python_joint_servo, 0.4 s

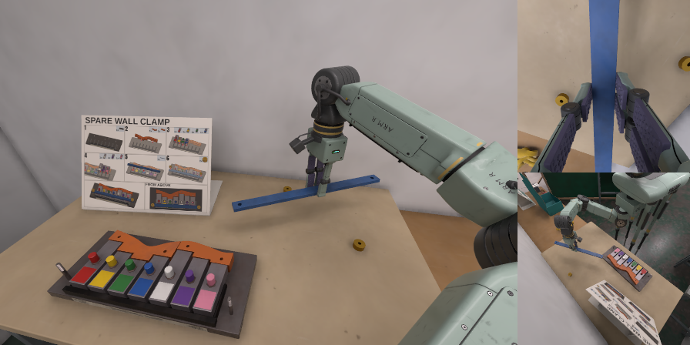R joints 47 111 -72 92 -69 106 -73, 718 25 150, 1 -1 -100, 82 57 0, 26. Torso joints 580. Base. Camera 241 28 481, 80 27 -54, 32 -95 0
arm.servo_j([0.820, 1.931, -1.262, 1.610, -1.196, 1.849, -1.277])
arm.gripper.move(0.026)
torso.move(0.580)
base.move(0.000, 0.000, 0.000)

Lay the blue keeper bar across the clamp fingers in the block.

arm.servo_j([0.739, 1.911, -1.144, 1.804, -1.129, 1.894, -1.567])
arm.gripper.move(0.000)
